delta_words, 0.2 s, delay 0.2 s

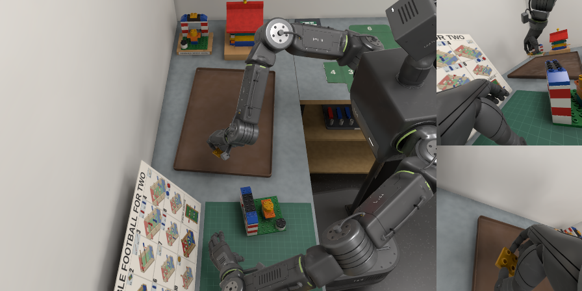R -43 976 718, 0 100 1, -74 -1 67, 17, tips 14 18 92, 14 57 92, 5 37 53, -9 36 47, -18 35 43. L -10 1028 407, 20 81 55, 66 30 -69, 81, tips 13 10 103, 18 -89 104, 3 -90 105, -11 -90 102, -24 -88 86. Base. Camera 1093, -4 79 61, 100 5 0

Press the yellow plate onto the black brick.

R right 35 up 20 near 69 ccw 19 close 15t501515494i503483491m500500500r500499501l500500500 L right 0 tipaway 0t500500500i500500500 B500500500
